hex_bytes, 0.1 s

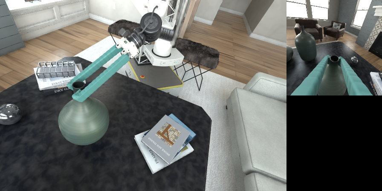R -212 459 449, -68 57 -46, -56 0 83, 48. Camera 1286, 11 70 70, 99 -16 0

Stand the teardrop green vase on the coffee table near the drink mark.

76F8AD72B7DE80781FCB8
